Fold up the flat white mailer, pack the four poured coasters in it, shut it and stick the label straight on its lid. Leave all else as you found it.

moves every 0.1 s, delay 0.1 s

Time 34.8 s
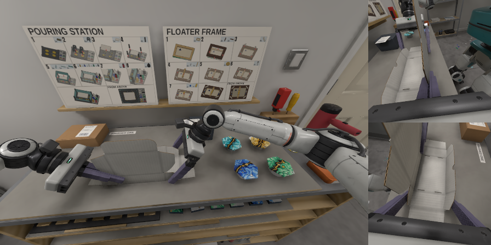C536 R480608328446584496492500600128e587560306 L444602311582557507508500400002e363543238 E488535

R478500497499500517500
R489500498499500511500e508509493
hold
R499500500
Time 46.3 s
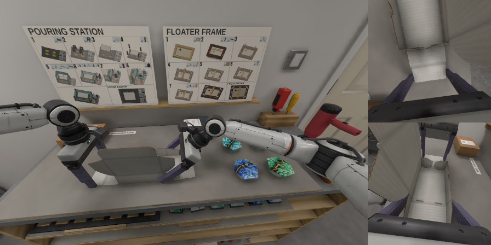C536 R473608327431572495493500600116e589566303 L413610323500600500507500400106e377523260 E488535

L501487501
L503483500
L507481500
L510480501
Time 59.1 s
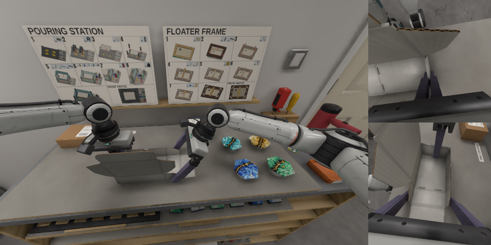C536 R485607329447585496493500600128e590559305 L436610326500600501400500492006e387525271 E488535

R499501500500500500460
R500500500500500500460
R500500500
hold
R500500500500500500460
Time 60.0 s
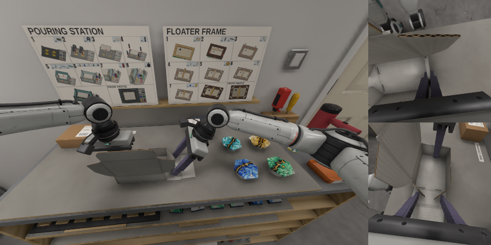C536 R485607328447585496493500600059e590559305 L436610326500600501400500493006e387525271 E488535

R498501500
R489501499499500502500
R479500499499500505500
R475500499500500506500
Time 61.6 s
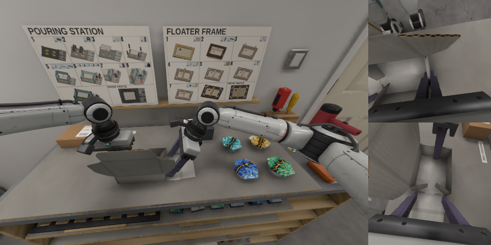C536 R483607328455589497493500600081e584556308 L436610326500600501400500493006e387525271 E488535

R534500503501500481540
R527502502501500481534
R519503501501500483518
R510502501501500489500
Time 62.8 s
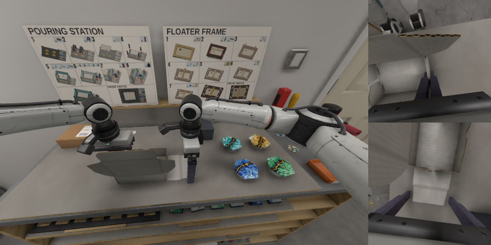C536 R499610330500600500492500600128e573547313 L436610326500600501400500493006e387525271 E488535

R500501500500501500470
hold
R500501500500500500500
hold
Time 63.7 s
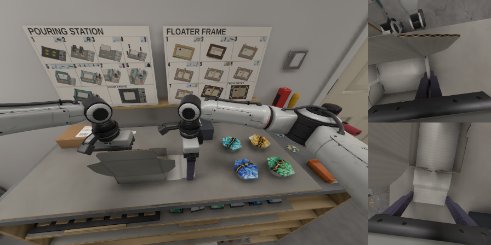C536 R499610330500600500493500600106e573547313 L436610326500600501400500493006e387525271 E488535

R500492501
R499486501
R497483501
R494481500
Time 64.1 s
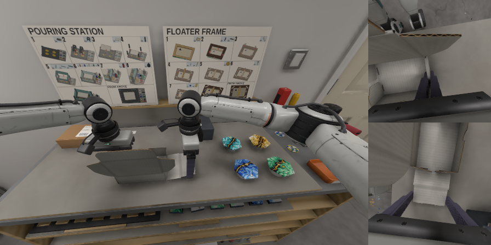C536 R499606330500600500492500600106e572546313 L436610326500600501400500492006e387525271 E488535

R491480500
R488482499
R487485499
R488489500
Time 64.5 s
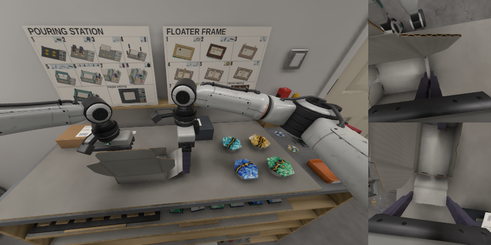C536 R495598329500600500492500600106e568542314 L436610326500600501400500492006e387525271 E488535

R490492500500500500522
R493495500
hold
hold
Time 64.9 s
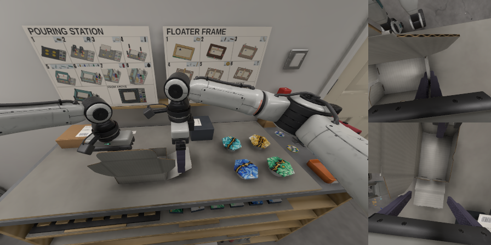C536 R492595329501600500492500600128e564540315 L436610326500600501400500492006e387525271 E488535

R503501500500498501500
R514500502500492500500e514498498
R526498504500485500500e524496496
R532497505500482500500
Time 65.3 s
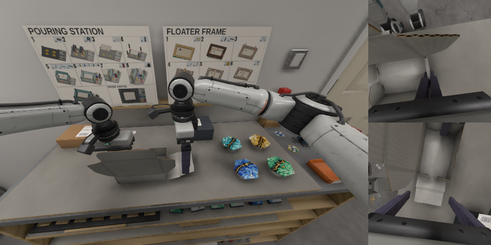C536 R496595330500600500484500599128e567540315 L436610326500600501400500492006e387525271 E488535

R532498505500482500500
R532498505500482500500
R530498504499480500460
R518499502499468499460
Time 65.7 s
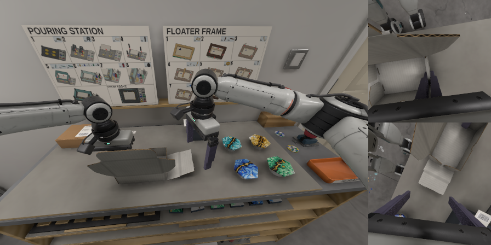C536 R510593332499600500457499590128e580540312 L436610326500600501400500492006e387525271 E488535

R506500501500456499460
R500500500500450500460e500500500
R500500500500449500460
R500500501500450500460
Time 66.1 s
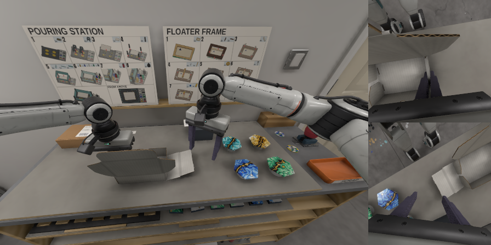C536 R513594332500600500411500545073e583541310 L436610326500600501400500492006e387525271 E488535

R500503501500453501477
R504520501501470504500e514509494
R507536500500490507500
R501534500499499508500
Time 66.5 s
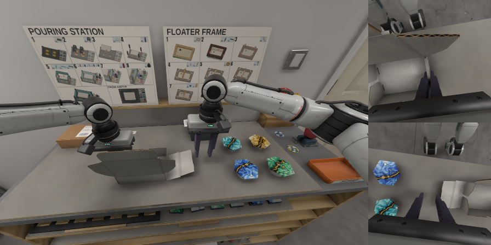C536 R514599332496600500400496492040e586543309 L436610326500600501400500492006e387525271 E488535

R491521499499500507500
R480499499500500507500
R473479498500500507500
R468470498
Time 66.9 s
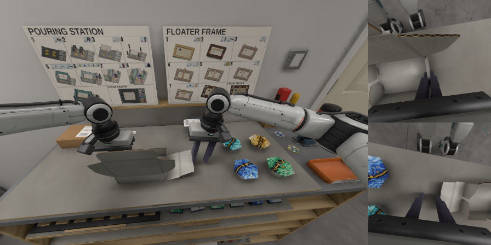C536 R509604332485599499401485492038e589548307 L436610326500600501400500492006e387525271 E488535

R463472497
R462477497 L501503499
R463480497
R464487498e467489509
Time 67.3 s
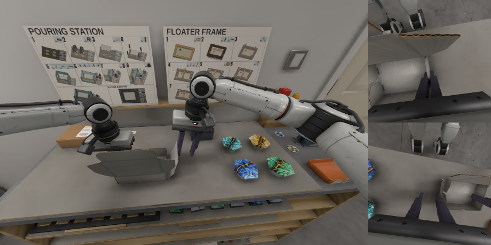C536 R494593331483599498402483492040e578544312 L436610326500600501400500492006e387525271 E488535

R465495498e469493506
R469506498e474499504
R473513498
R479518499
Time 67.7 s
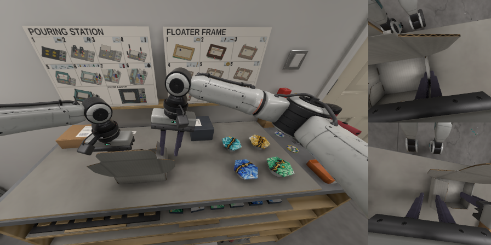C536 R480592330484599499402484492039e564541315 L436610326500600501400500493006e387525271 E488535

R485522499500500501500
R492527500
R497528500500500499485
R502524500500500493500
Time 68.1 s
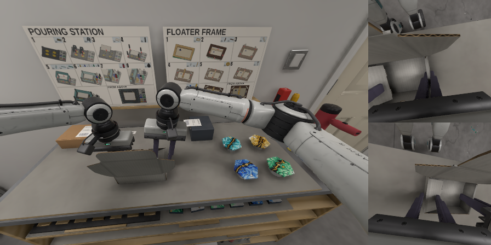C536 R474602329483599498402483492040e558546315 L436610326500600501400500493006e387525271 E488535

R505516500501500488474
R507507501501500489500
R506501501501500492500
R505500501501500495491
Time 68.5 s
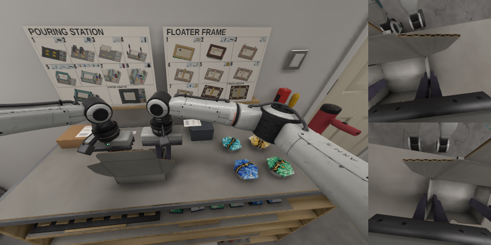C536 R476608329497600499400497492019e552546315 L436610326500600501400500493006e387525271 E488535

R504500501500500498491
R502503501500500499492
R501508501500500499494
R500512500
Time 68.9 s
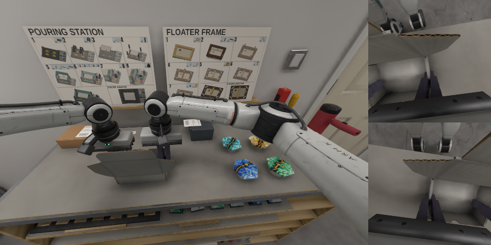C535 R477608330500600500400500492007e550546315 L436610326500600500400500492006e387525271 E488535

R499514500
R499515500500500501493
R499512500
R499513500
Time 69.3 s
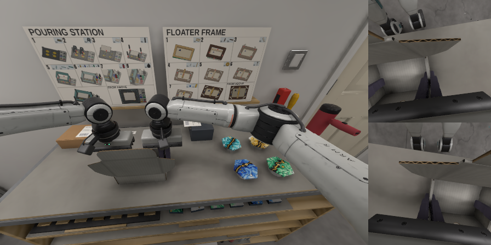C535 R477610330500600500400500492007e550547316 L435610326500600500400500492006e387525272 E488535

hold
hold
R499507500
R499503500499500500524 L500503500499500500524
R499502500
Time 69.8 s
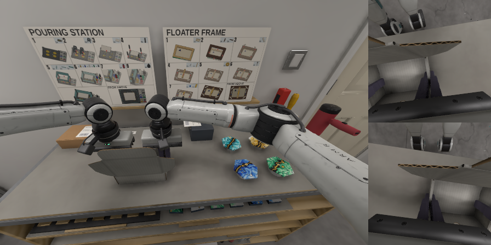C535 R477610330500600501400500492006e550547315 L436610326500600500400500492006e387525272 E488535

hold
hold
hold
hold
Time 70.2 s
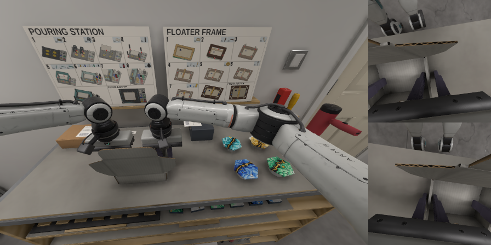C536 R477610330500600500400500492031e551547315 L435610326500600500400500492030e387525271 E488535

R500498500 L501500499
R500482500 L501484500
R501465500e500479501 L500464500e500482494
R506457500 L499452500e501476492
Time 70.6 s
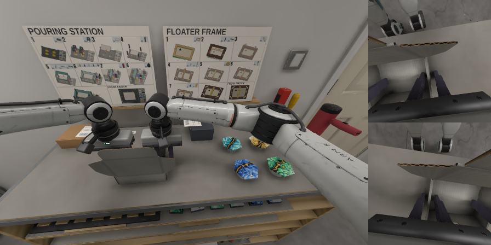C536 R477607329500600500400500492030e551546315 L436608326500600499400500493030e388524271 E488535

R515460501500499500540 L495452499500499500500
R530477503500497500540 L477467498500494500500
R544494503500495500540 L458484496500490500500
R550502502500495500540 L449493496500488500500e478501476
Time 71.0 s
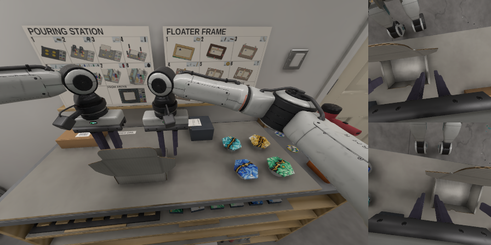C536 R484591330500600500401500490030e557537315 L431589326500600500401500489030e385516266 E488535

R551503502499494499540 L448496496499488500500e481501477
R551502499499492499540 L451496496499489501500e484503480
R551502496500491499533 L457498496500487501530e487502483
R551501493500489500500 L474499497500476501500
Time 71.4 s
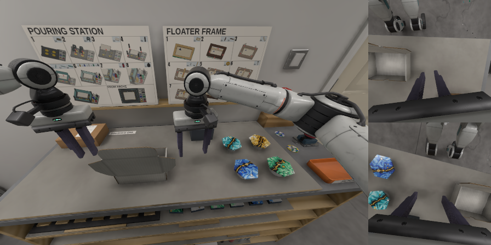C536 R506592330500600500402500480092e578539312 L410586324501600500404500472030e377517256 E488535

R550501491499488500500 L492499499500464500500
R550501491499488499500e542500476 L500500501500458500500
R549500490500488499500e540498473 L501500501500457501500
R549499489500488499500 L500500500500457501500
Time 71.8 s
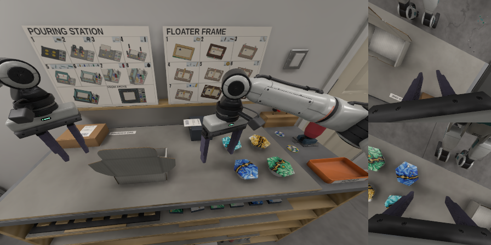C536 R528593327499600500407500463104e598541302 L403586323501600500428501430055e375517253 E488535

R548501490499488499500 L500500500500457500500e503493500
R537507492499490499500 L500501500500457500500
R525512494499493500500 L501500499500460499500
R516511497500496500500 L504500495500475492500
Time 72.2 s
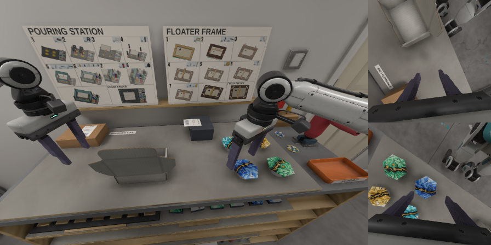C536 R548594323500600500415500448104e613541289 L403586323500600500485500401060e376514253 E488535

R510507499500498499500 L508500491500491484500
R504503499 L510501489501499481500
R501501500 L511501489502500481500
L511499488502500481500e487513481
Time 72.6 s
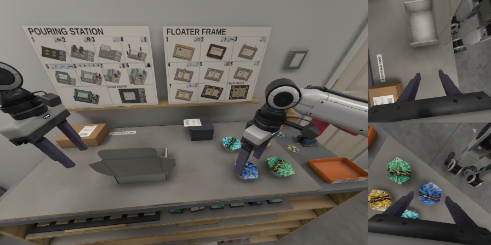C536 R553597322500600500417500444104e617542285 L406586320519598502508500400060e371519247 E488535

L510498488501501481500
L510498488501501481500
L510499489501500480500
L510498489502500481500
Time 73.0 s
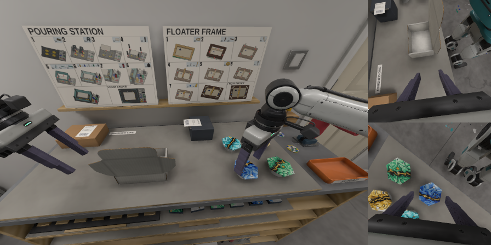C536 R553597322500600500417500444104e617542285 L411585315546589503508500400060e365525238 E488535

L509497489502500481500
L509497488501500481500
L508497489501500482500
L505498494501500489500
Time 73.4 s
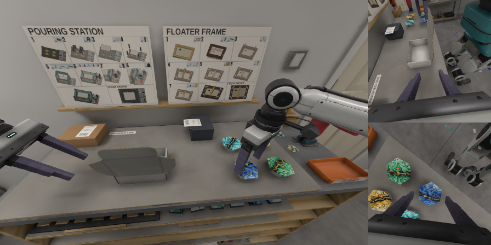C536 R553597322500600500417500444104e617542285 L415584310569572505508500400060e362533231 E488535

L502499498500500496500
hold
hold
hold
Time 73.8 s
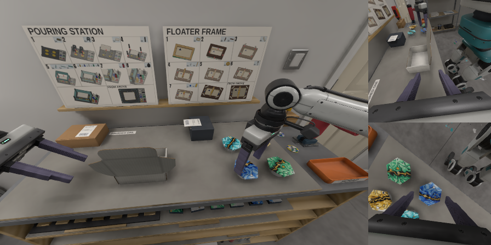C536 R553597322500600500417500444104e617542285 L416583308576564506508500400060e361535229 E488535

hold
R500500499
R501500499
L501500499
hold
L500500500
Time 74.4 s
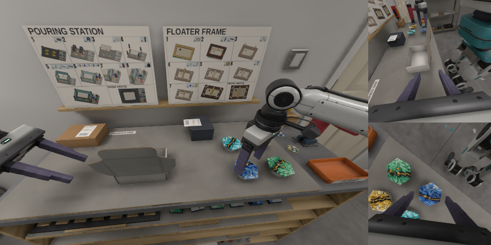C536 R553597321500600500417500444104e617542285 L416583308576564506508500400060e361535229 E488535

hold
R500503500
R499509499500499500500
R499514499
R499516500500499500500
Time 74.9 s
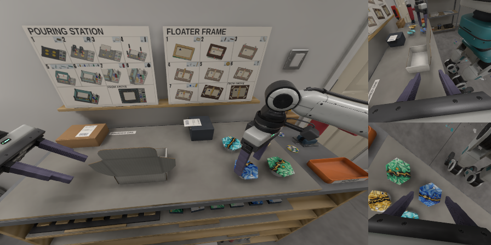C536 R553599321500600500417500444104e617543285 L416583308576564506508500400060e361535229 E488535

R499512500
R499505499500499501500
hold
hold
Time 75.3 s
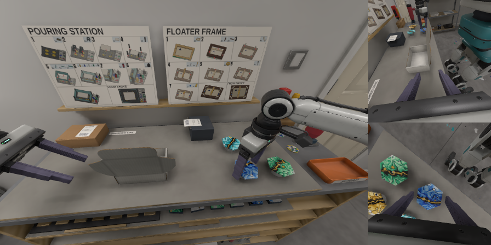C536 R553604321500600500418500443104e617544284 L416583308576564506508500400060e361535229 E488535

R500500501500500500460
hold
hold
hold
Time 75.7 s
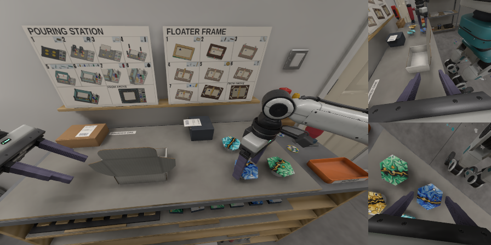C536 R553603321500600500418500443104e617544284 L416583308576564506508500400060e361535229 E488535

hold
hold
R499489500
R496471501
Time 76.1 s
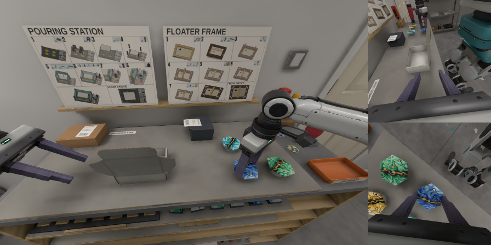C536 R553604321500600500418500443079e617544284 L416583308576564506508500400060e361535229 E488535

R483467503500504500500
R464480507500510499500e473491531 Le500500499
R450493511500514499500
R446498512500515500500
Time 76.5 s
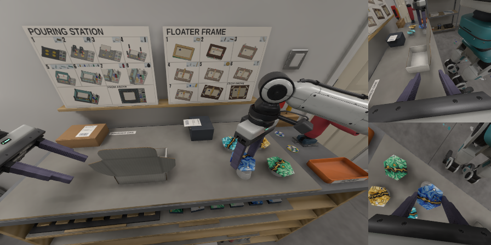C536 R545593323500600500414500449079e611541292 L416583308576564506508500400060e361535229 E488535

R446500512501514501500
R446500512501514501500
R445500511501514501500
R445500508501513501500e451496520
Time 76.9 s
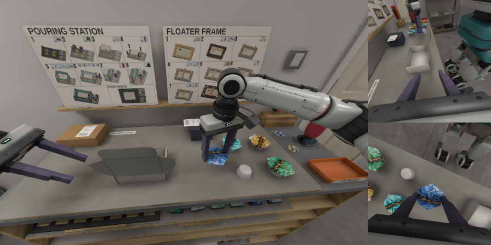C536 R521592328501600500405500469079e591540307 L416583308576564506508500400060e361535229 E488535

R445500504501510500500e450495516
R445500500500506501500e450495512
R444501497500504501500e450496508
R445501496501503501500
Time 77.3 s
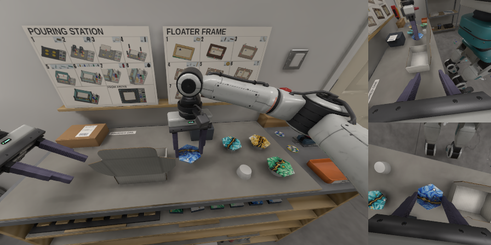C536 R497592330501600499401501484079e568538314 L416583308576564506508500400060e361535229 E488535

R445501495501503501500
R445500494501503501500
R450500495501503500500
R459500496500503500500
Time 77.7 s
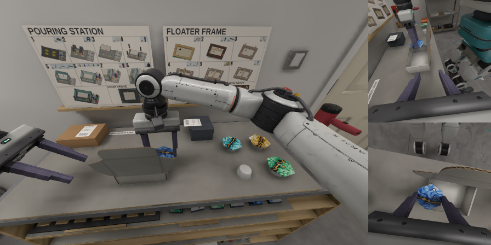C536 R472593328500600500401500489079e545537315 L416583308576564506508500400060e361535229 E488535

R470501497500502501500
R479500499
R488500500
R495500500
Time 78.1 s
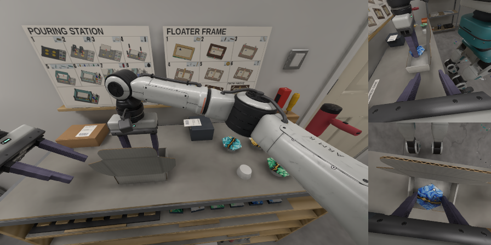C536 R458593326501600500400501492079e530537311 L416583308576564506508500400060e361535229 E488535

hold
hold
R500515501e501504501
R500531501
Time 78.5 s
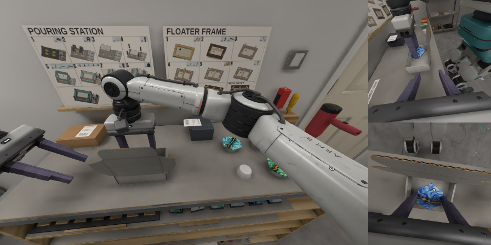C536 R457593326500600500400500492079e529537311 L416583308576564506508500400060e361535229 E488535

R500535501
R500530500
R499520500
R500513500500500500519
